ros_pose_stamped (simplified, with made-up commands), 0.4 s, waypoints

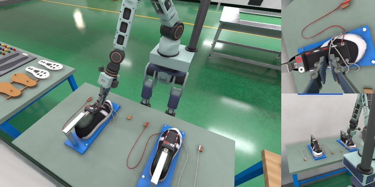R 531 -206 118, 43 -22 -88, -90 1 -44, 12. Base. Camera 892 206 698, -64 -30 -71, -44 90 2
pose: {position: {x: 0.5306, y: -0.2063, z: 0.1175}, orientation: {x: -0.661, y: 0.707, z: -0.235, w: 0.084}}
gripper: {position: 0.0121}
base: {forward: 0.0000, left: 0.0000, turn_left: 0.000}

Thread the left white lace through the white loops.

pose: {position: {x: 0.5269, y: -0.2073, z: 0.1247}, orientation: {x: -0.666, y: 0.704, z: -0.223, w: 0.101}}
gripper: {position: 0.0120}
